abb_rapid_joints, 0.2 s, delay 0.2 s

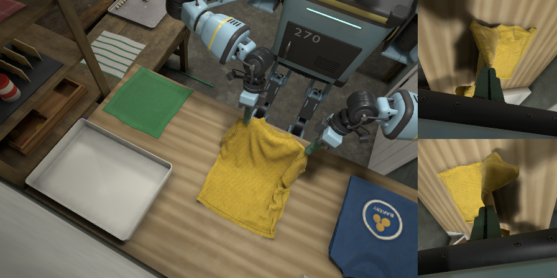R joints 113 38 -101 120 73 -71 -6, 458 -106 210, 33 14 -93, -94 0 -33, 2. L joints 106 43 -93 120 73 -69 -13, 464 116 212, 32 -24 -92, 94 0 33, 2. Torso joints 479. Base. Camera 961 -24 991, -43 -18 -89, -47 88 4
T_ROB_R: MoveAbsJ [113.4,37.7,-100.9,119.6,73.1,-70.9,-5.8], vmax, fine, tool0;
T_ROB_R: g_MoveTo 2.5;
T_ROB_L: MoveAbsJ [106.3,43.2,-93.0,119.9,72.5,-69.4,-12.7], vmax, fine, tool0;
T_ROB_L: g_MoveTo 1.5;
Set_torso [479.0];
Set_base [0.0,0.0,0.0];

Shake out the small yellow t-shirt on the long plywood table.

T_ROB_R: MoveAbsJ [108.1,38.1,-102.8,124.0,73.2,-70.9,-1.9], vmax, fine, tool0;
T_ROB_R: g_MoveTo 3.1;
T_ROB_L: MoveAbsJ [100.8,44.6,-95.2,125.0,71.8,-69.1,-8.4], vmax, fine, tool0;
T_ROB_L: g_MoveTo 0.0;
Set_base [0.1,0.0,0.0];
